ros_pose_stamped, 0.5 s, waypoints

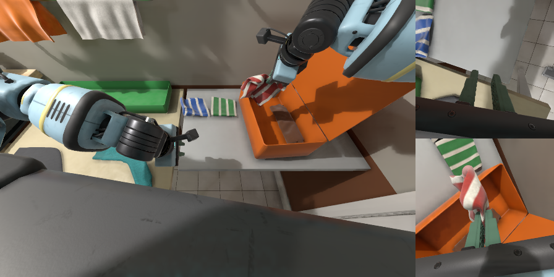R 619 -129 1029, 49 5 -87, 86 -15 48, 4. L 389 139 888, 41 -12 -90, -91 -16 -39, 23. Base. Head 9 57. Camera 179 11 1307, 53 9 -84, 16 -99 0
right_pose: {position: {x: 0.6191, y: -0.1293, z: 1.0294}, orientation: {x: 0.728, y: 0.635, z: 0.210, w: 0.149}}
right_gripper: {position: 0.0041}
left_pose: {position: {x: 0.3885, y: 0.1388, z: 0.8875}, orientation: {x: -0.735, y: 0.641, z: -0.201, w: 0.091}}
left_gripper: {position: 0.0231}
base: {forward: 0.0000, left: 0.0000, turn_left: 0.000}
head: {pan: 0.160, tilt: 0.999}

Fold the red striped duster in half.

right_pose: {position: {x: 0.5719, y: -0.0883, z: 1.0348}, orientation: {x: 0.834, y: 0.519, z: 0.168, w: 0.080}}
right_gripper: {position: 0.0033}
left_pose: {position: {x: 0.3889, y: 0.1385, z: 0.8882}, orientation: {x: -0.735, y: 0.641, z: -0.202, w: 0.091}}
head: {pan: 0.160, tilt: 0.998}
